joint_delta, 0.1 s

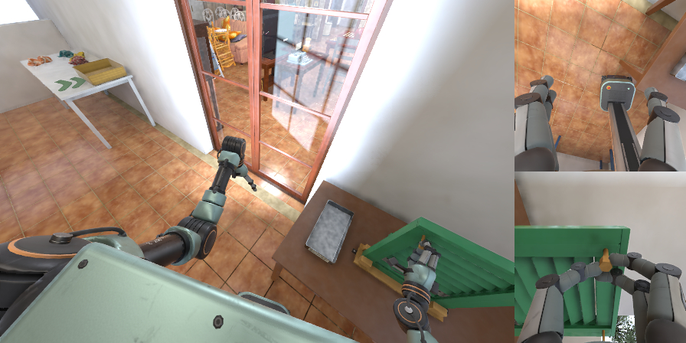R joints -31 28 102 -98 -33 125, 458 -456 380, 93 -36 0, 2 5 100, 0, tips 0 -5 129, 12 19 131, -12 -1 130. L joints 25 0 83 0 -109 90, 545 237 332, 0 0 -100, 0 -100 0, 126, tips 0 75 145, 12 -74 147, -12 -74 147. Torso joints 937. Base. Head 17 50. Camera 127 21 980, 61 19 -77, 29 -96 0

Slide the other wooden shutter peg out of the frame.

R500500500499500502500t500492510i500505509m500513511 L500500499500500500500
